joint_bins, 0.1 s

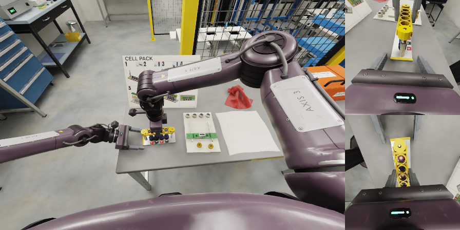R joints 101 4 -113 90 -68 11 85, 446 32 87, 0 0 -100, 100 0 0, 31. L joints 76 57 -122 94 -5 40 -133, 443 120 20, 1 -89 -46, -100 -1 0, 84. Torso joints 770. Base. Head -6 53. Camera 130 -5 623, 60 -6 -80, -10 -100 0

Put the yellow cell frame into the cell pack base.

127 128 127 127 129 127 128 0 128 128 128 128 128 128 128 195 128 128 128 128 128 128
